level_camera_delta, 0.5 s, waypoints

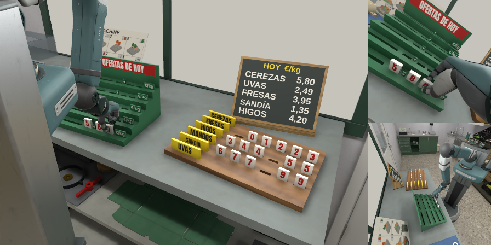R -252 516 868, -11 97 20, 46 -13 88, 5, tips 15 32 124, 15 62 126, 6 42 70. Base. Camera 567, 1 49 87, 100 -2 0

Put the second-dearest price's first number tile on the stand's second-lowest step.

R543453490493507496506t500496500i500504500m500500504 B500500500
